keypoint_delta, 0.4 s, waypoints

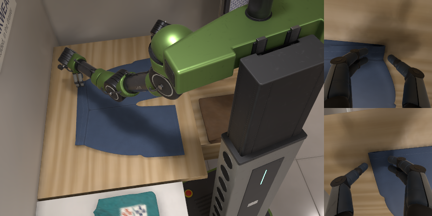R -68 1255 1337, 0 100 -1, 12 -1 -99, 45, tips 0 -32 145, 12 30 146, -12 30 146. L -481 1257 1172, 0 100 -1, -12 1 99, 44, tips 0 31 146, 12 -30 147, -12 -30 147. Base. Camera 1453, -4 79 61, 100 5 0

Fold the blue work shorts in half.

R498504500499500504501500496t500500500i500500500m500500500 L500503499500501500501501500t500500500i500500500m500500500 B500500500
